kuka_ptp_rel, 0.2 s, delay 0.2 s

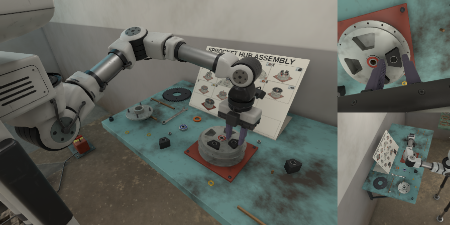R joints -1 108 96 104 74 81 -83, 555 -384 89, 0 1 -100, -30 -96 -1, 32. Torso joints 598. Base. Camera 75 -438 500, 71 44 -55, 47 -88 -9

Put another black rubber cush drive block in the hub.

PTP_REL {A1 7.27, A2 -1.80, A3 0.88, A4 -9.46, A5 0.78, A6 1.76, A7 9.99}
GRIP(38.2)
